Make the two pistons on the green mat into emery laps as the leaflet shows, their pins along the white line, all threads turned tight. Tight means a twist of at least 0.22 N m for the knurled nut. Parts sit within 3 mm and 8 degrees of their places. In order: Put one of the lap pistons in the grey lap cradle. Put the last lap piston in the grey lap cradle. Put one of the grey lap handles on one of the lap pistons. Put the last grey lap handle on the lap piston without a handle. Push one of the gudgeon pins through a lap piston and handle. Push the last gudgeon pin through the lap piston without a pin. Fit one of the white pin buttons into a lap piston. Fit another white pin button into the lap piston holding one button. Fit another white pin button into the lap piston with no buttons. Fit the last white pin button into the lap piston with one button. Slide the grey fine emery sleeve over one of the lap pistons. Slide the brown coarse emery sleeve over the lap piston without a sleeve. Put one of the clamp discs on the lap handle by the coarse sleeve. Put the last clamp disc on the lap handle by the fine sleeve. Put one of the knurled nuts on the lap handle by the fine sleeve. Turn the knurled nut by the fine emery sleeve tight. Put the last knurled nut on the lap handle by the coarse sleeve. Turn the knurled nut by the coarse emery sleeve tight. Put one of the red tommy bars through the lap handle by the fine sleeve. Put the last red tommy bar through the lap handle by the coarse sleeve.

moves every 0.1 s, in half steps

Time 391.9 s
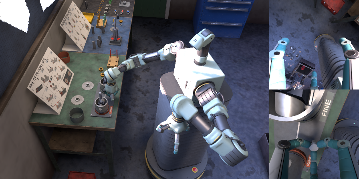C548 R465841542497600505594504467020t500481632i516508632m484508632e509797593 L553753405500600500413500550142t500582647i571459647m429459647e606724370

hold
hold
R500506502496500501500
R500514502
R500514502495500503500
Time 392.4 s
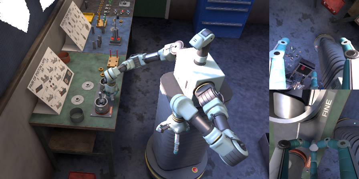C548 R465842542497600503594504467020t500481632i516508632m484508632e510798594 L553753405500600500413500550142t500582647i571459647m429459647e606724370

hold
hold
hold
hold
Rt500502499i497499499m503498499
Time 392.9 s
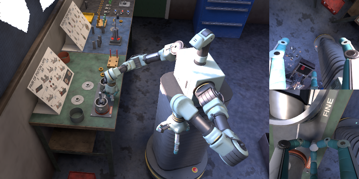C548 R465843542496600502594505467020t500481632i516507631m484508631e511800594 L553753405500600500413500550142t500582647i571459647m429459647e606724370

Rt500499500i499500500m501500500
Rt500498500i501501500m499501500
Rt500497500i502501500m498501500
Rt500496500i503502500m497502500
Rt500493500i507505500m492505500
Rt500494500i507505500
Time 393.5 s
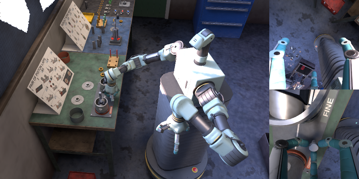C548 R465843542496600502594505467030t500475632i520510632m480510632e511800594 L553753405500600500413500550142t500582647i571459647m429459647e606724370

Rt500496500m495504500
Ri503502501m498502501
hold
Rm499501501
Ri500501500
R502496502503500507500
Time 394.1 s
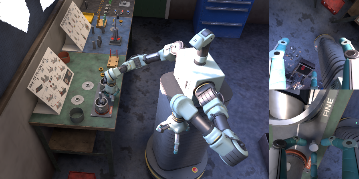C548 R465843542496600502594505467041t500471632i525514633m475514633e511800594 L553753405500600500413500550142t500582647i571459647m429459647e606724370

R502496502507498518500
R504494503513498537500e524528501
R504494501519498557500
R504492501524500572500
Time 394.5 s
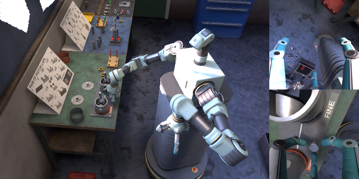C548 R464842543479597508592523468042t500471632i525515632m475514633e515803594 L553753405500600500413500550142t500582647i571459647m429459647e606724370

R502492500526500579500
R502490500526500581500
R500490500528500583500
R500492500526500581500
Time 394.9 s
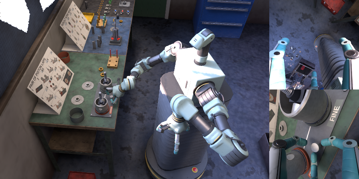C548 R463841543439576522572565475042t500471632i525515632m475514633e522811595 L553753405500600500413500550142t500582647i571459647m429459647e606724370

R500492502525500577500
R500494502521498564500
R500494502516498548500
R500494500510498533500
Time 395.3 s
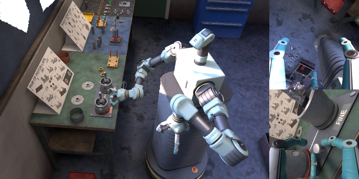C548 R462840543416545530543589486042t500471632i525515632m475514633e526814595 L553753405500600500413500550142t500582647i571459647m429459647e606724370

hold
hold
hold
hold
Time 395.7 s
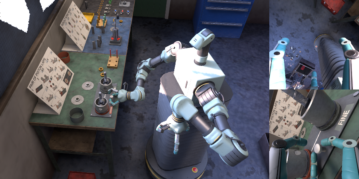C548 R462839543412538530536593487042t500471632i525515633m475514633e526814594 L553753405500600500413500550142t500582647i571459647m429459647e606724370

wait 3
R501496504t500505500i496497500m505497500
R501496506
Rt500504500i496497500
R501496504t500503500i496498500m505497500
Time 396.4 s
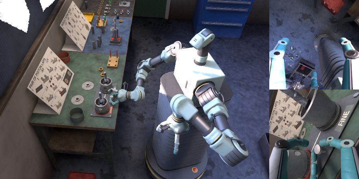C548 R462839543412538530536593487031t500476632i521512633m480512633e526814595 L553753405500600500413500550142t500582647i571459647m429459647e606724370

Ri496498500m505497500
Rt500503500i496498500m505497500
Rt500503500i500501500m500500499
Rt500504500i500501499
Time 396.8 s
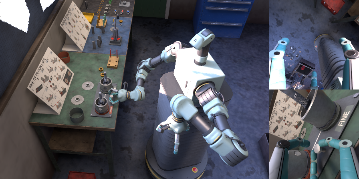C548 R462839543412538530536593487026t500480632i520511633m482510633e526814595 L553753405500600500413500550142t500582647i571459647m429459647e606724370

Rt500504500i500501499m500501499
Rt500504500
Rt500504500
Rt500503500
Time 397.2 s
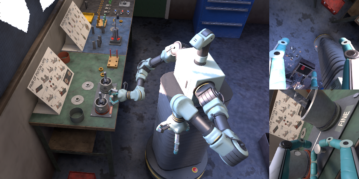C548 R462839543412538530536593487024t500485632i520511633m481510633e526814595 L553753405500600500413500550142t500582647i571459647m429459647e606724370

Rt500503500
Rt500503500
Rt500503500
Rt500503500
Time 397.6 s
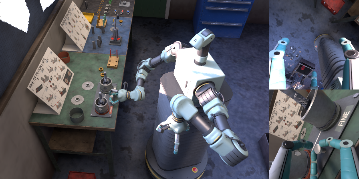C548 R462839543412538530536593487021t500489632i520512633m481510633e526814595 L553753405500600500413500550142t500582647i571459647m429459647e606724370

Rt500504500
hold
Rt500504500
Rt500504500
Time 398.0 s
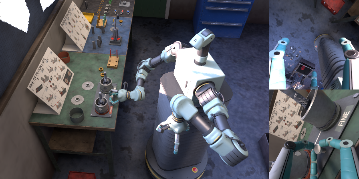C548 R462839543412538530536593487019t500492632i520512633m481510633e526814595 L553753405500600500413500550142t500582647i571459647m429459647e606724370

Rt500500499i498499499m502499499
Rt500501498i494497497m506497497
Rt500503496i490495494m510495494
Rt500505496i489494494m511494494
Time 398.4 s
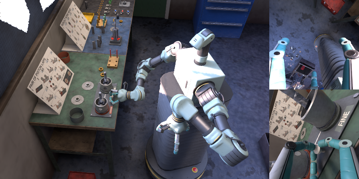C548 R462839543412538530536593487014t500495630i518509631m483508631e526814595 L553753405500600500413500550142t500582647i571459647m429459647e606724370

Rm510496494
hold
R502486502i490498495
R502472502502500498500
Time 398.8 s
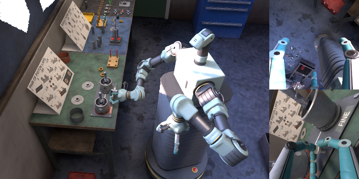C548 R462838543412538530536593488011t500497629i518508631m483507631e526814595 L553753405500600500413500550142t500582647i571459647m429459647e606724370

R494452499513490484500
R484436497527478467500
R478436496542462447500t500502499e438438514
R478448497551450433500
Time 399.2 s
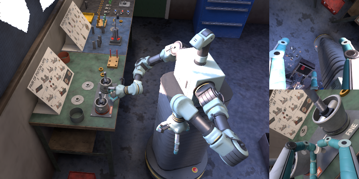C548 R460830543416547527550587503011t500497629i518508631m483507631e521810596 L553753405500600500413500550142t500582647i571459647m429459647e606724370

R484462499554440425500
R493468503555432424500
R507472504550426425500
R521472508546424424500i490499495
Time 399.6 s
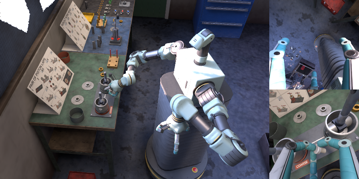C548 R459825542437575517570547554011t500497629i518508631m483507631e511795599 L552753405500600500413500550142t500582647i571459647m429459647e606724370

R536472512540420425500
R550468515534416425500
R568464518524414425500e482432527
R582458517517412426500e488438530
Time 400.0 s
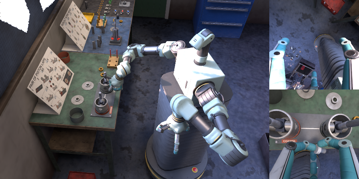C548 R468821544466594511547507588011t500497629i518508631m483507631e505782604 L553753405500600500413500550142t500582647i571459647m429459647e606724370

R594454518508418432500
R599452516502426441500
R587458514497446454500
R567468510496464469500
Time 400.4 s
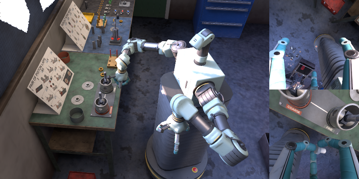C548 R483814547494600505509496600011t500497629i518508631m483507631e505773609 L553753405500600500413500550142t500582647i571459647m429459647e606724370

R543480507497480483500
Ri489499495
hold
R504498503500500498500
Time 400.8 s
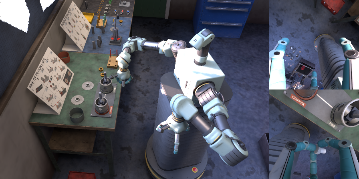C548 R487813547499600503503497600011t500497629i518509631m483507631e505771611 L553753405500600500413500550142t500582647i571459647m429459647e606724370

R502498502
Rm510498494
B502499500
B510497501
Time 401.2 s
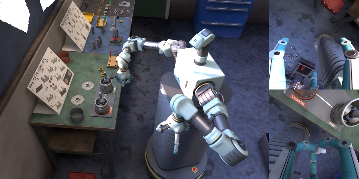C548 R487812547499600504503496600011t500497629i518509631m483507631e505770611 L552753405500600500413500550142t500582647i571459647m429459647e605724370

Rt500501499 B522493502
B533490503
Ri489498494 B541487504
B546486504
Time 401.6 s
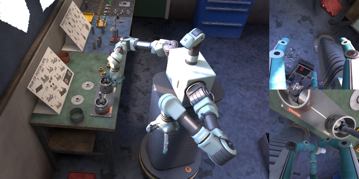C548 R470813547499600504502496600011t500497629i518509631m483507631e491771611 L537753406500600500413500549142t500582647i571459647m429459647e593723371

B546486504
B541487504
Rm511498494 B532490504
B520494502
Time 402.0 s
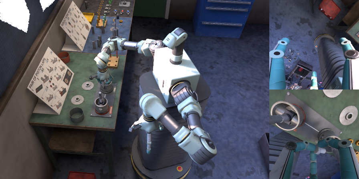C548 R452813546500600504501496600011t500497629i518509631m483507631e471770610 L520753406500600500412500548142t500582647i571459647m429459647e577724371

B508497501
hold
hold
Rt500501500
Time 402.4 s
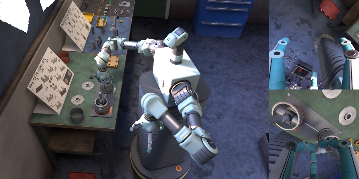C548 R453812546499600504501496600011t500497629i518509631m483507631e469770611 L522753406500600500412500548142t500582647i571459647m429459647e575724372

hold
hold
hold
hold
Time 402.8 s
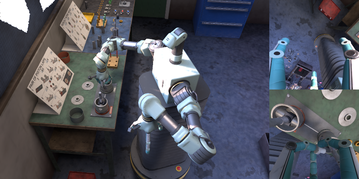C548 R451813546499600504501496600011t500497629i518508631m483507631e469770610 L520753406500600500412500548142t500582647i571459647m429459647e574724372

hold
hold
Rm511499494
hold
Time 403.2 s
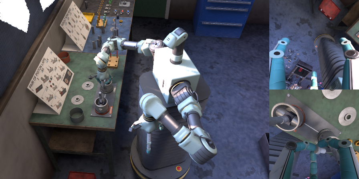C548 R452813546499600504501496600011t500497629i518508631m483507631e469770610 L521753406500600500412500548142t500582647i571459647m429459647e575724372

hold
R502520502
R502544502m511498494
R500578502
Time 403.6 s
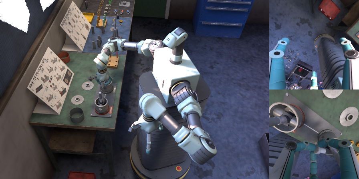C548 R452817546499600504501496600011t500497629i518508631m483508631e470773610 L521753406500600500412500548142t500582647i571459647m429459647e575724372

R497600504
R499598504
R502576502
R502544502
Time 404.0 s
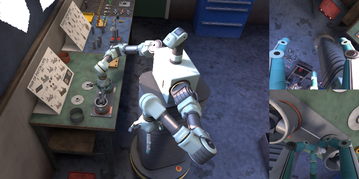C548 R451832546499600504501496600011t500497629i518508631m483508631e474785609 L521753406500600500412500548142t500582647i571459647m429459647e575724372

hold
hold
hold
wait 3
R503502505504502499500
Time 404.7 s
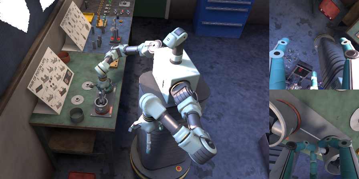C548 R451834546499600504501496600011t500497629i518508631m483508631e475787609 L521753406500600500412500548142t500582647i571459647m429459647e575724372

R502506509510502500500
R504512511519502498500
R503514513527502497500
R503514515531502498500
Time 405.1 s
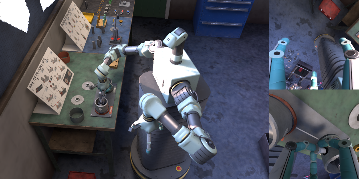C548 R452836548500599515502485599011t500497629i518508631m483508631e473786607 L521753406500600500412500548142t500582647i571459647m429459647e575724372

R501512515531502498500
R501508513525500499500i488499493
R502504509518500500500
R503500507510500500500
